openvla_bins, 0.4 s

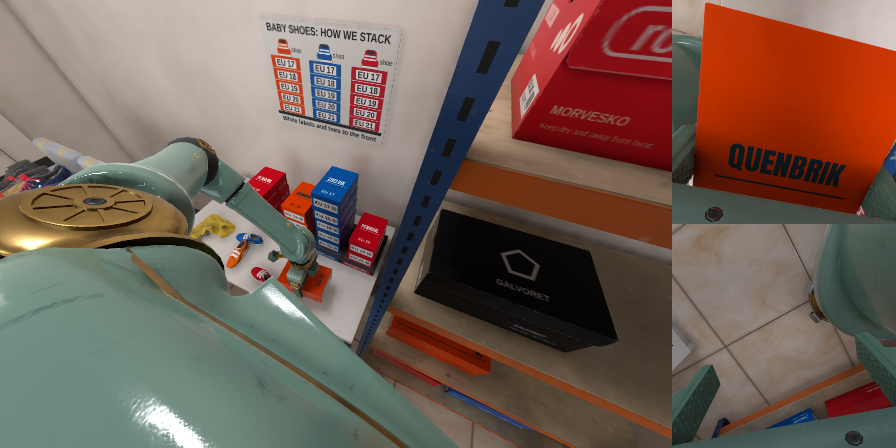R 233 820 550, 0 63 77, -75 -52 42, 110. L -98 185 744, 1 64 77, 35 -72 60, 98. Base. Head 41 50. Camera 1507, 0 -64 -77

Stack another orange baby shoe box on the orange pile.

128 128 128 128 128 128 255 128 82 74 128 127 129 218 128 128 128 128 128
